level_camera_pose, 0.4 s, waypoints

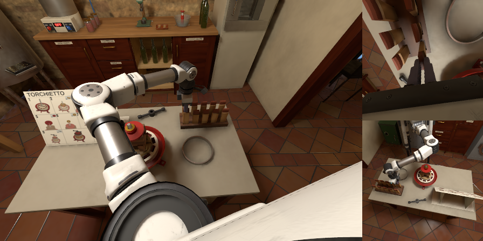R 24 543 525, -1 100 0, 7 0 -100, 9. Base. Camera 694, 0 77 63, 100 0 0
R506636381499600500507500400009 B500500500

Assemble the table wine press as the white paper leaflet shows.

R494621379499600499492499400000
